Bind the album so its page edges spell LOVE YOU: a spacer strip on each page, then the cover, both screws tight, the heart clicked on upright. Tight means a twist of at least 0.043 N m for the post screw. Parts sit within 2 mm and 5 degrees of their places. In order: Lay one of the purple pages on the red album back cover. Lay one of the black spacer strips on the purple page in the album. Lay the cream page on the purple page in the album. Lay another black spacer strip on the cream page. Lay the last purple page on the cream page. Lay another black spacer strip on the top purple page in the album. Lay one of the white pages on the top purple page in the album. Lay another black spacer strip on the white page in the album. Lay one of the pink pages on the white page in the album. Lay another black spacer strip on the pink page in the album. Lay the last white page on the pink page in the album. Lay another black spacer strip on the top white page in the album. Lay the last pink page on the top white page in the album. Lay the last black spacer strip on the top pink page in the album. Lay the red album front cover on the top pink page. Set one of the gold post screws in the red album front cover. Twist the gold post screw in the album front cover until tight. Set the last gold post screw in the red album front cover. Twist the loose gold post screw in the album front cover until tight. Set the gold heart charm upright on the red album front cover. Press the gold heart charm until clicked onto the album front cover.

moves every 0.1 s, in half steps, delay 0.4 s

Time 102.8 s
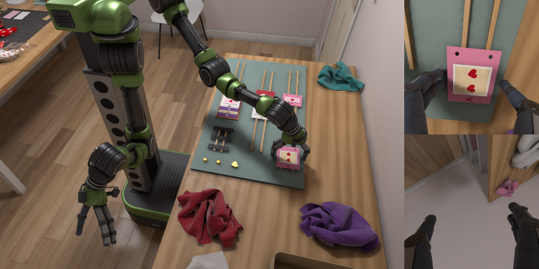C548 R412709343498565424583459462126t500425646i512574647m488574647e430724441 L577741435500600500598500479101t500560645i512442646m488441646e505687506

Lt500489500i500506500m500511500
Lt500495500m500506500
Lt500495500i500506500m500506500
Lt500499500i500506500m500501500
Lt500498500i500502500m500502500
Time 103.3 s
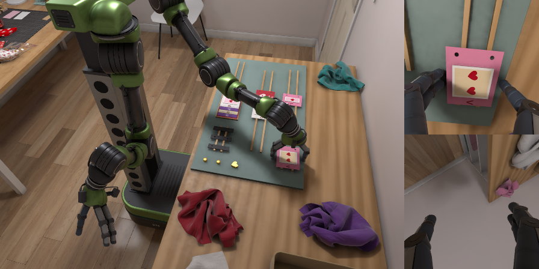C548 R412709343498565424583459462126t500425646i512574647m488574647e430724441 L577742435499600500598500479098t500558645i512443646m488443646e505687506

Lt500495500i500503501m500505501
Lt500491500i500505501m500508501
L499500503t500490500i500507501m500509501
Lt500490500i500509500m500510500
Lm500511500
hold
Li500509501
